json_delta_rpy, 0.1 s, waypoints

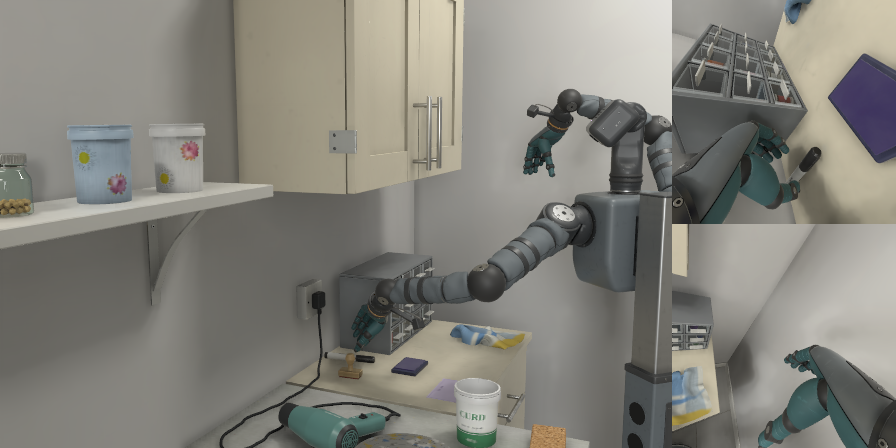R 383 18 472, 0 0 -100, 100 0 0, 96, tips 15 -12 123, 21 106 124, 4 106 125, -13 107 122, -28 104 102. L 317 583 49, 33 45 -83, -81 58 0, 42, tips 15 -19 124, 21 -75 125, 4 -76 126, -12 -76 122, -27 -78 109. Camera -1285 1165 621, 94 -30 -15, -31 -95 -1

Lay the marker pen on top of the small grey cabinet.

{"right": {"position": {"x": -0.6, "y": -0.3, "z": 0.5}, "rotation": {"roll": 0.1, "pitch": 0.0, "yaw": 0.0}}, "left": {"position": {"x": 3.1, "y": 3.0, "z": -3.7}, "rotation": {"roll": 0.1, "pitch": -0.1, "yaw": 0.0}, "thumb": {"thumb_x": 0.1, "thumb_y": 0.3, "thumb_z": 0.0}, "index": {"index_x": 0.0, "index_y": -0.6, "index_z": -0.2}, "middle": {"middle_x": 0.0, "middle_y": 0.1, "middle_z": 0.0}, "ring": {"ring_x": 0.0, "ring_y": -0.1, "ring_z": 0.0}, "little": {"little_x": 0.1, "little_y": 0.8, "little_z": -0.1}}}
